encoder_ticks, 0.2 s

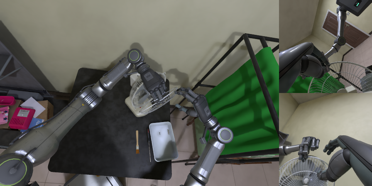R joints 62 2 51 100 -72 -60, 757 127 455, -11 86 -50, 16 51 84, 68, tips 17 13 148, 28 99 149, 8 98 149, -12 48 78, -25 47 71. L joints 49 31 76 111 -96 -78, 684 186 431, 15 -69 -71, 38 70 -60, 0, tips 19 -51 147, 27 -64 149, 7 -66 146, -12 -51 67, -26 -50 60. Torso joints 773. Camera 347 78 1097, 38 27 -88, 75 -65 12
2750,2071,2632,3188,1234,1364,68,17,13,148,28,99,149,8,98,149,-12,48,78,-25,47,71,2600,2396,2912,3310,961,1157,0,19,-51,147,27,-64,149,7,-66,146,-12,-51,67,-26,-50,60,773

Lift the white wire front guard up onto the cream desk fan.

2750,2071,2632,3188,1234,1364,68,17,12,148,28,99,149,8,98,149,-12,48,79,-25,46,71,2598,2404,2905,3319,960,1140,0,26,-85,129,23,-41,136,7,-56,141,-12,-51,67,-26,-50,60,773
